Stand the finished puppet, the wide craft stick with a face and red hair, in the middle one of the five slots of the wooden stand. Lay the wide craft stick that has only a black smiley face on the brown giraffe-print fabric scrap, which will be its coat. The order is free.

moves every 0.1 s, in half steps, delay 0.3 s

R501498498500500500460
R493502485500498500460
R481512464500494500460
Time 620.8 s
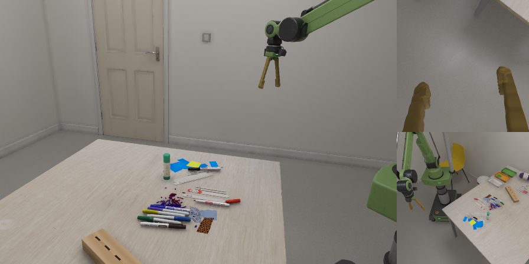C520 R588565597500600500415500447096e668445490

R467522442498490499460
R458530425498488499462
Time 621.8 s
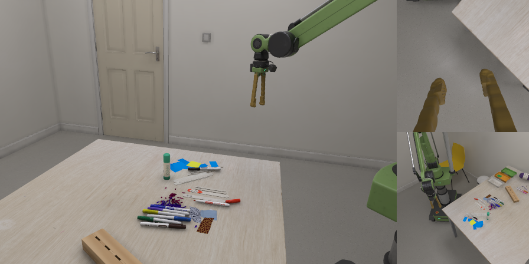C520 R566581559503600498428500430050e660446483

R442540402496484499500
R443540400496484499500
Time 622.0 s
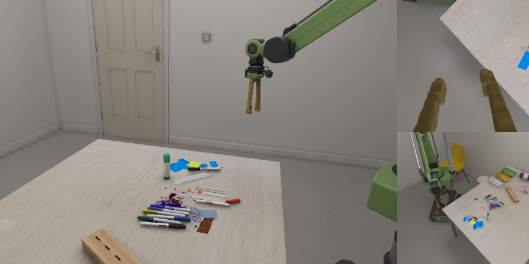C520 R560586549504600497433501426050e656447482

R443542400496484499500
R442542402496484499500
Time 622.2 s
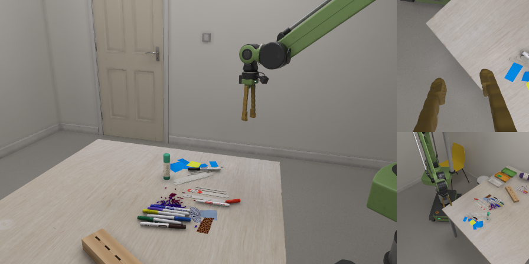C520 R554591538505600497438501422050e651448480

R442540402497484498500
R441540401497484498500
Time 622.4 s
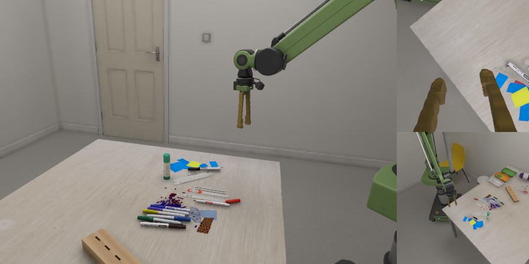C520 R547595527506600496442500418050e646450479

R443540400498484499500
R444540403498484499500
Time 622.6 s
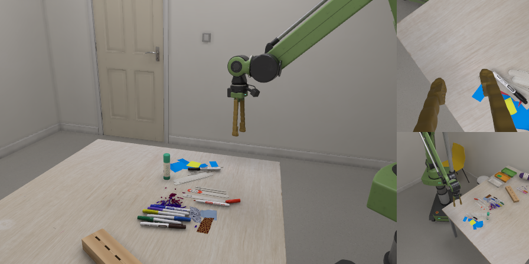C520 R541600517508600496448501415050e640452477

R442540402497484498500
R442542402496484499500
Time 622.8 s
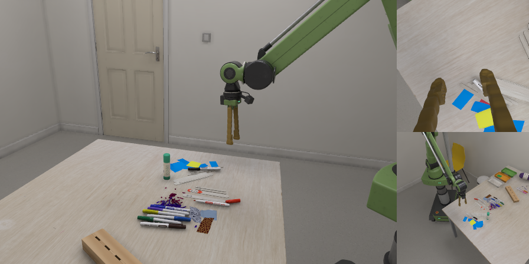C520 R535605506509600496453501412050e633455474

R443542400496484499500
R445540402497484498500
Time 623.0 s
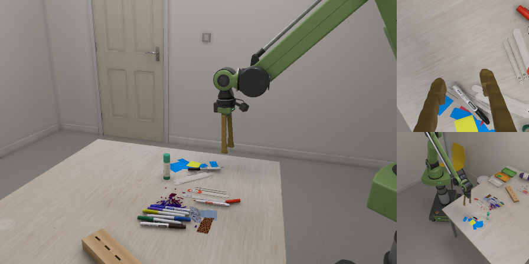C520 R529609496510599497459501409050e627458471

R446538407500484497500
R450536412498486499500
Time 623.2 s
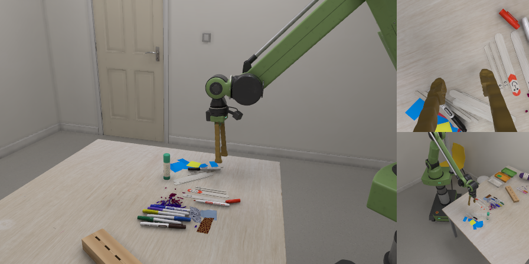C520 R522614485511599496464500407050e620462468

R459530427498488499500
R468522445498492499500
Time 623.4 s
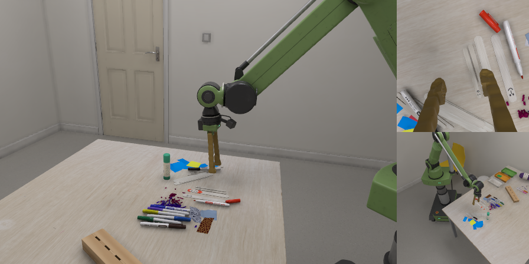C520 R516619475513599497470501405050e614467464

R481512464497496500500
R492504484
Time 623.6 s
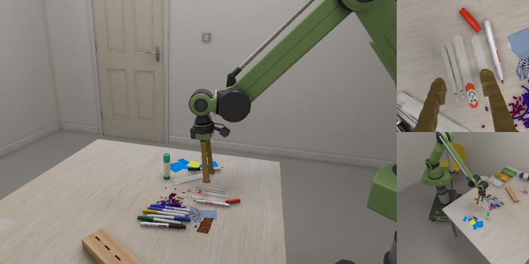C520 R512622466514599497475501403050e609471460

hold
R500498500500500500500
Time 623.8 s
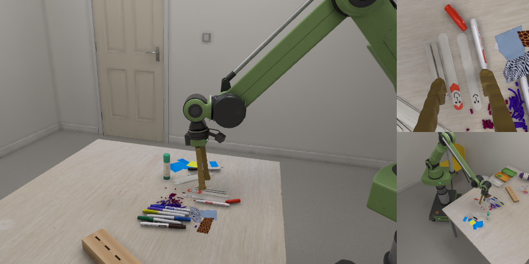C520 R509624462514599497477501403050e607473458

R501498498500500500473
R492500501
